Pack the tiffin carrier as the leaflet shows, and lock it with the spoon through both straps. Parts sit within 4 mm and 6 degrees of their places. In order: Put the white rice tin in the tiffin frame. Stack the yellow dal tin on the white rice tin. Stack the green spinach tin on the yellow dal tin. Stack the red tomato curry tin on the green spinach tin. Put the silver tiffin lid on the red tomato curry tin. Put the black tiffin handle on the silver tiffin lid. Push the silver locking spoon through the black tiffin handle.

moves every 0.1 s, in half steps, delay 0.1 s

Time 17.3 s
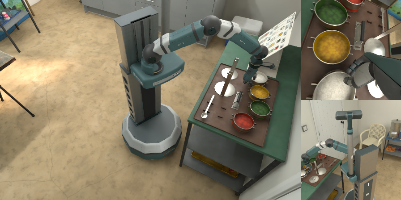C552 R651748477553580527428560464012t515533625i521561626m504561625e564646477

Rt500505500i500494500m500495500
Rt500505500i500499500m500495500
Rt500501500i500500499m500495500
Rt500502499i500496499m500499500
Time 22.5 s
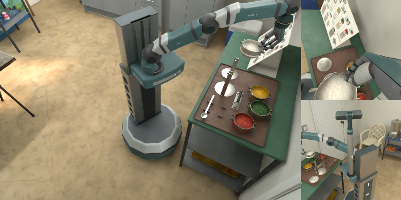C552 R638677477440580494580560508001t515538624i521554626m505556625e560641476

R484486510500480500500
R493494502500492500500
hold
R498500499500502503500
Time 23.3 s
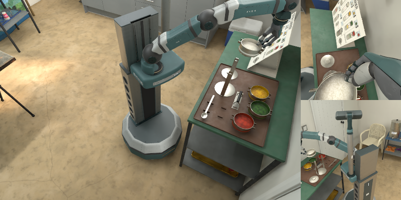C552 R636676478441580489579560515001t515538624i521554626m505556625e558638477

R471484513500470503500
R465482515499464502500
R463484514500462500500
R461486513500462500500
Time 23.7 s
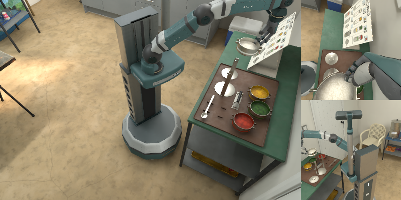C552 R629673480446580473571560536001t515538624i521554626m505556625e551629479

R460488511499462502500
R457492509499462502500
R455494507499464502500
R452496508500464500500
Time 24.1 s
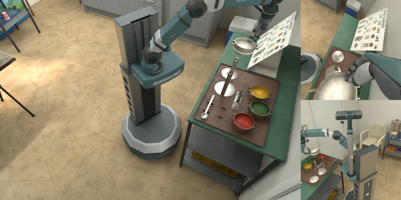C552 R620672481456580459558560555001t515538624i521554626m505556625e541621481

R452498508500462500500
R455500505499462502500
R458502504500464503500
R462506505499464502500
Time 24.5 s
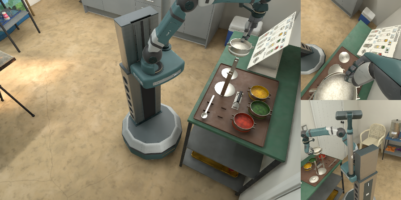C552 R611672482468580449543560567001t515538624i521554626m505556625e530614481

R465508505500462500500
R468508502500462500500
R470510502499464502500i500490496m499496499
R473514501500464503500
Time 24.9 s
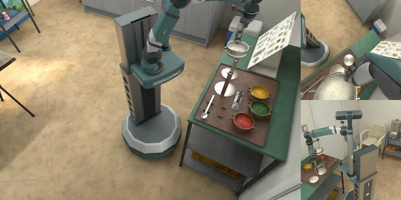C552 R605675482484580442522560577001t515538624i521554626m504555625e522610481

R476516501499462502500
R480516499500462500500
R481516498500464500500
R484520497500464500500
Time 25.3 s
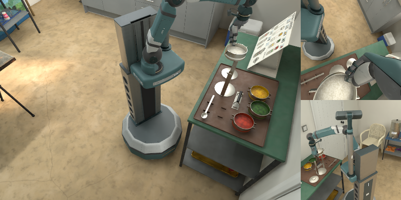C552 R601679482503580440496560580001t515538624i522554626m503555625e517608481

R488522496500462500500
R491522495500462500500
R494524495500464500500
R495524493500464500500
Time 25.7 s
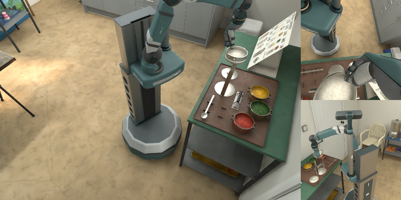C552 R600684481518580443476560576001t515538624i522553626m503555625e514607481

R496524492500464500500
R501520493500470500500
R501514496500478500500
R500508497
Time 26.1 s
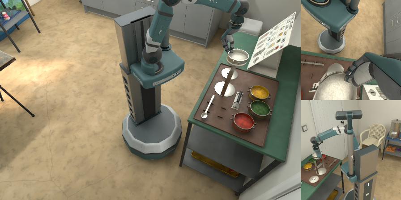C552 R600689480530580448459560569001t515538624i522553625m503555625e514607481

R498502499500496500500
hold
hold
R500498503498512499500
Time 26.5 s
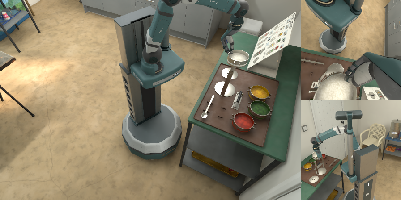C552 R600690480530580448459560569001t515538624i522553625m503555625e514607481

R501500506500520500500
R502510504499516502500
R500522503499510502500
R500532500498506499500
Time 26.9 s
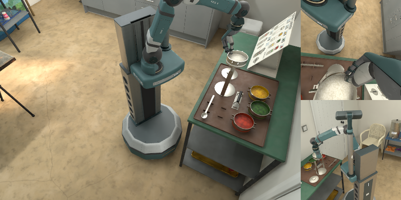C552 R600693480523580445466560573001t515538624i522553625m503555625e516608481

R499538502
R499538502
R500540500
R500542500
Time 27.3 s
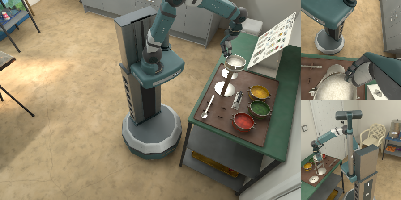C552 R600701480524580445467560573001t515538624i522553625m503555625e519609481

R499544502
R499554502
R500568500
R500578500
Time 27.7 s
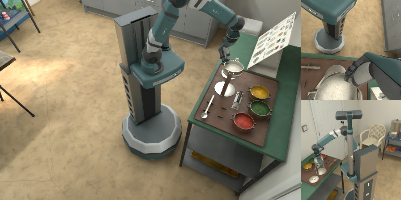C552 R600714480524580445467560573001t515538624i522554625m503555625e524611482

R499580502
R499580502
R497580500
R500574500
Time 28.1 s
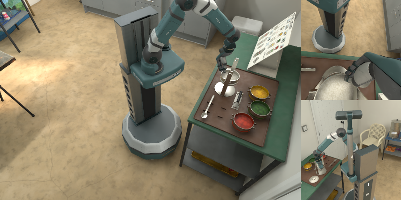C552 R600735480523580445467560573001t515538624i522553625m503555625e534616483

R500564500
R497546500
R497530500
R499514502
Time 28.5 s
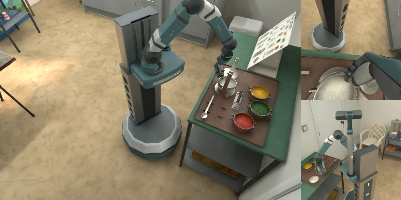C552 R600744480524580445467560573001t515538624i522553625m503555625e540620484

Rt502512496i498490495m501495498
hold
hold
R500498500
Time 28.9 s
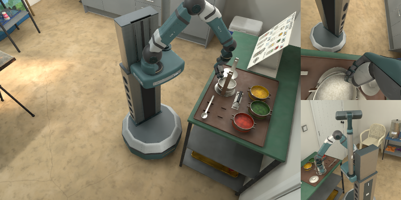C552 R600744480524580445467560573001t515538624i520553625m504555625e541621484

hold
R499502502498498499500
R497506500500498497500
R497510500500498497500
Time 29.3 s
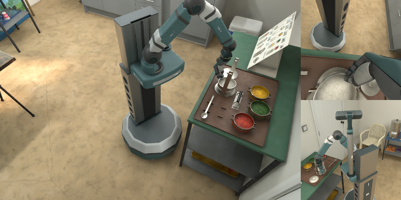C552 R600745480525580445466560573001t515538624i520553624m504555625e541621484

R499510502t501509497i500493497m500497498
Rt500503499i500498499m500499499
R500500500500500500500t500499500i500501500m500501500
Rt500498500i500503500m500504500
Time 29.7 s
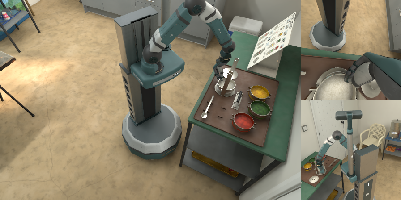C552 R600747481525580445466560572004t515536625i520554625m504555625e541621484

Rt500496499i500505500m500506500
Rt500491499i500512500m500510500
hold
Rt500495500i501507501
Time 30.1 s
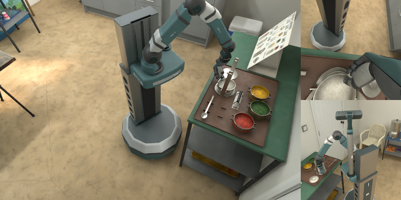C552 R600747481525580445466560572021t515528624i520564625m504565625e541621484

Rt500499501
hold
R498496499t500501500
R498484499
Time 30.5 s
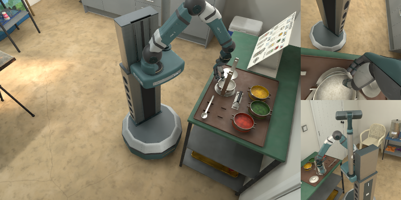C552 R600746480525580445466560572024t515527625i521566625m504566625e541621484

R500470500
R501448498500502500500
R504428495
R505412494500504500500
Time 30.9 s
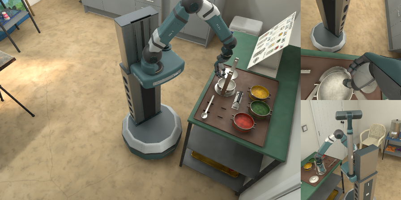C552 R600735480525580445467560573023t515528624i521566625m504566625e535617483

R506402492500506500500
R508398491500506500500
R509398489500506500500
R514400489499506502500
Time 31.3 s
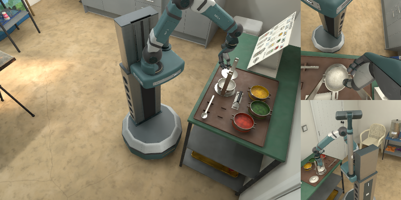C552 R602711478523580444471560574023t515528624i521566625m504566625e525611481

R521402486499506502500
R535406485500508500500
R550420479500508500500
R571460476500508500500
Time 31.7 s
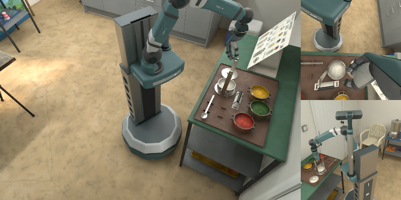C552 R611692474520580443474560576023t515528624i521566625m504566625e524611480

R588502474500506500500
R589540477500506500500
R580562480500506500500
R571574483500506500500
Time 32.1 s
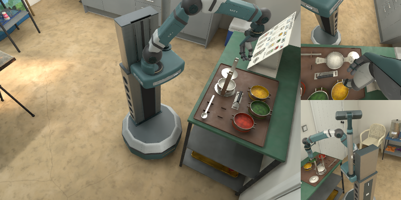C552 R627699470516580442477560577023t515528624i521566625m504566625e542621479

R565584486501506498500
R560590489500504497500
R557590490500504497500
R556590489501506498500
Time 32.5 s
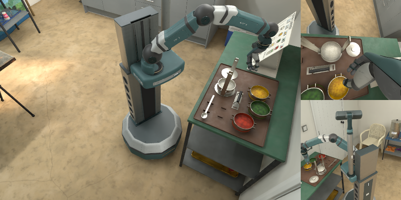C552 R642719467514580441481560578023t515528624i521566625m504566625e556636478

R554588490500506500500
R548580492
R536570493500502497500
R521552496
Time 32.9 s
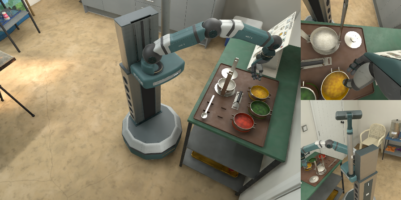C552 R651734465512580441483560578023t515528624i521566625m504566625e567653477

R507534498
R503518500
R500508500
hold
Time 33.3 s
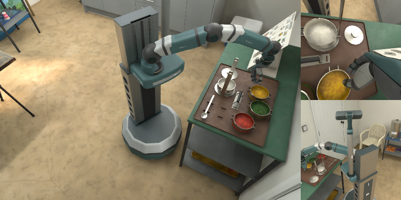C552 R652739465512580441484560578023t515528624i521566625m504566625e568656476

hold
R500512500t500504500i500496500m500496500
R500526500t500504499i500497499m500499500
R500532500t500503500i500496500m500496500
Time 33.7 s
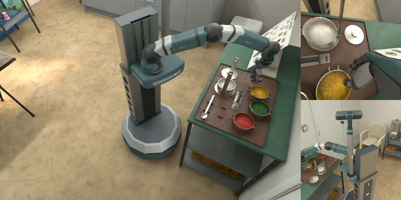C552 R652742465512580441484560578018t515531624i521563625m504564625e569657476

R500532500t500503499i500497499m500499499
R498526499t500502500i500497500m500496500
R500518500t500503500i500496500m500496500
R499510502t500502501
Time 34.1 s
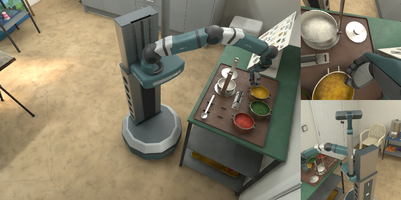C552 R652747465512580441484560578012t515533624i521560625m504561625e570659476

Rt500502500i500496500m500496500
Rt500503500i500496500m500496500
Rt500504500i500495500m500496500
Ri500501500m500495500
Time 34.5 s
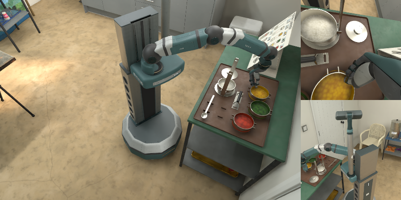C552 R652748465513580441484560578006t516535625i521556626m504555625e570660476

Rt500498500i500501500m500495500
Rt500501499i500499499m500498500
Rt500508498i499494499m500499499
Rt501514496i499491497m500499498
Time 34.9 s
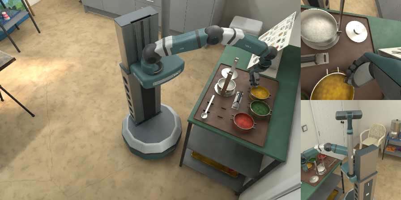C552 R652748465513580441484560578005t515535624i521555625m504554625e570660476

Rt501517495i499490497m500497498
R500498500t501515495
R500494500m501495498
R500482500
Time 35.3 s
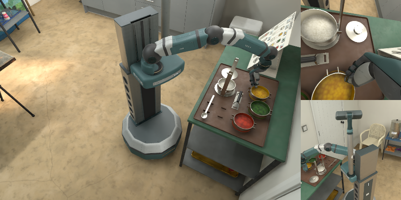C552 R652747465512580441484560578003t515537624i521554625m504555626e570659476

R500466500500502500500
R496450502500510500500
R492438507500518500500
R487438510500528500500
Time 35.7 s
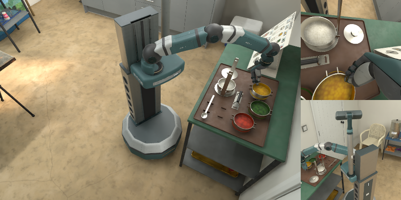C552 R651738466508580440489560579002t515537624i521554625m505555626e568655477

R486444511500536500500
R485448509500538500500
R484448507500538500500
R484448507500538500500
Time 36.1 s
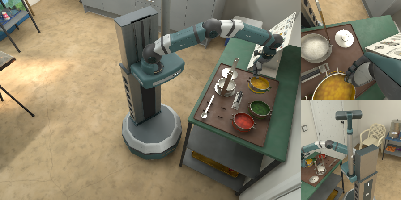C552 R647726468491580440511560579002t515537624i521553625m505555626e565649477

R485448506500538500500
R485448503500538500500
R483446502500538500500
R482446500500538500500
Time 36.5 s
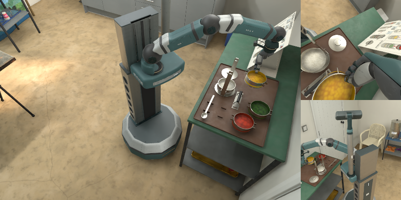C552 R643714469473580446537560571002t515537624i521554625m505555626e562643477

R480448499500538500500
R480450499500538500500
R478450498500536500500
R477452497499536502500m500494497
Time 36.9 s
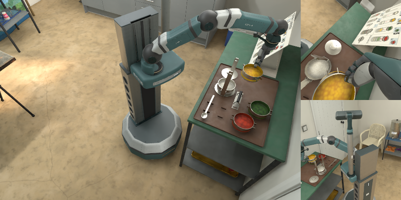C552 R638703469459580456555560558002t515537624i521553625m505555626e557637476

R477454497499538502500
R474458497500538500500
R471460497500538500500
R467462499500538503500
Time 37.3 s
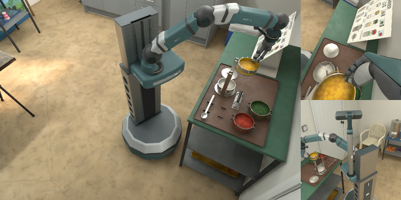C552 R631694469448580470570560539002t515537624i521553625m504555625e552631475

R466468501500536503500
R465476502500536500500
R463482504500534500500
R469488503499526502500
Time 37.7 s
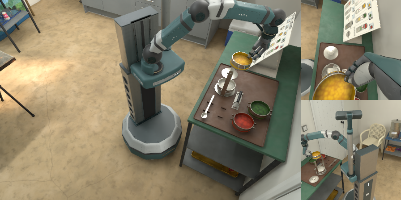C552 R623690470442580485578560520002t515537624i521554625m504555625e544623475

R479494504500516503500
R490498502499508502500
R496498502
hold
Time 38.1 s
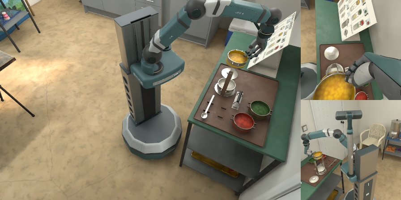C552 R621689471441580488579560516002t515537624i521553625m504555625e541621475

R500498500500500503500
hold
hold
R500504497500506497500
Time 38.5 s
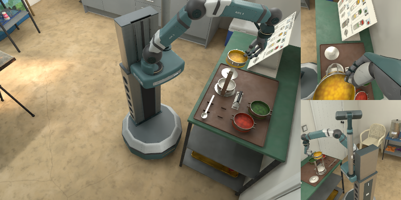C552 R621689471441580488578560516002t515537624i521554625m504555625e542622475

R501512493499512494500
R501520493499512494500t502513496m500494497
R501528496
R498536499500502500500
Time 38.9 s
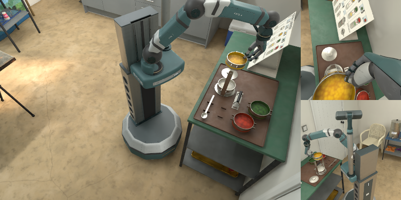C552 R622694470443582492581557510002t516537624i521554625m504554625e541621474

R500540500
R500542500
R500544500
R500556500
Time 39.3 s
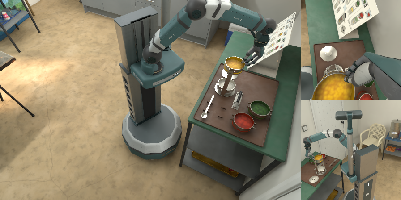C552 R622705470443582492581557510002t516537624i521553625m504554625e542622474

R500568500
R500578500
R500580500
R500576500
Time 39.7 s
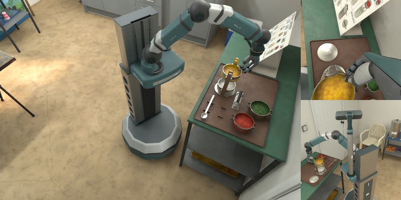C552 R622723470443582492581557510002t516537624i521553625m504554625e547626474

R498570499
R498552499
R500530500
R499512502
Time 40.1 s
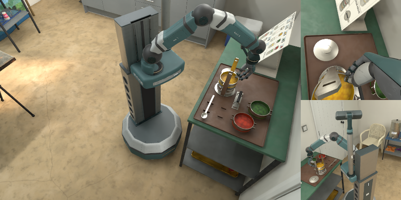C552 R622733470443582492581557510002t516537625i521553625m504554625e551630473

R500504500
R500500500
hold
hold
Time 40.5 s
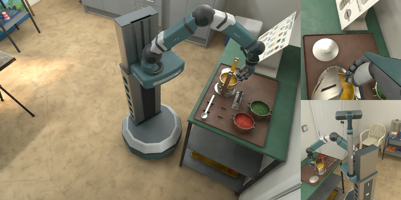C552 R622733470443582492581557510002t516537625i521553625m504554625e551630473

hold
R500502500500498503500t500513495
R500506500500496503500
R500508500
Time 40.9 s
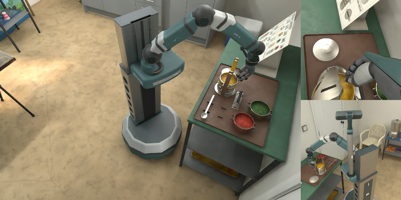C552 R622734470443582491581558511002t516537624i521553625m504554625e552631474

R498510499t500510497i500494498m500497499
Rt500503499i500498499m500499499
Rt500499500i500501500m500501500
Rt500497500i500503500m500504500
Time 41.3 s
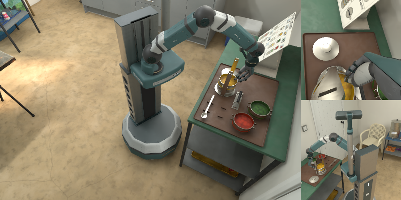C552 R622736470443581491581558511004t516535625i521555625m504554624e552631473

Rt500495500i500505500m500506501
Rt500490500i500512500m500510501
Rt500493500i500510500
Rt500497500i500506500m500506500
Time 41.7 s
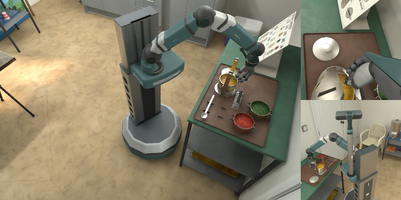C552 R622735470443581491581558511021t516528625i521564625m504563625e553631473

hold
hold
hold
hold
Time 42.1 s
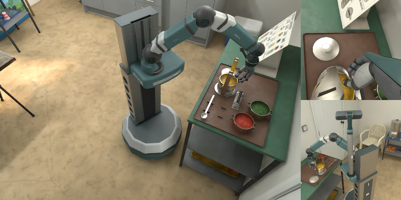C552 R622735470442581491581558511023t516528625i521566625m504566625e553631473

R499496502
R500484500
R503474497500496500500
R514478483500482500500
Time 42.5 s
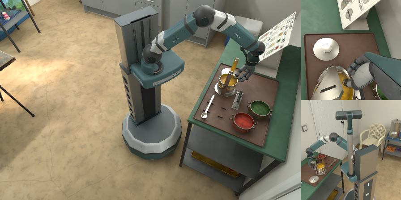C552 R622732469443581491581558512023t516528625i521566625m504566625e552630473

R525490469500468500500
R537500455499456502500
R542506449499446502500
R543508444499442502500
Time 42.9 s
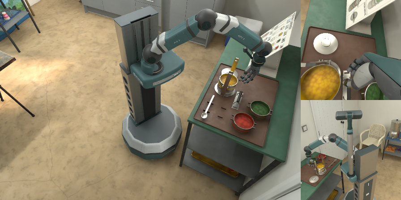C552 R631732458449581469570559540023t516528625i521566625m504566625e557637470

R543508444499444502500
R543508444500444500500
R543508444500442500500
R541508443500442500500
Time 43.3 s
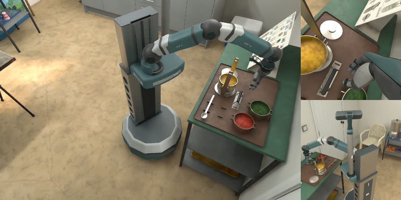C552 R641734445466580450546560565023t516528625i521566625m504566625e563648466

R540510445500444500500
R535510451500450500500
R527512460500460500500
R517518475500476500500
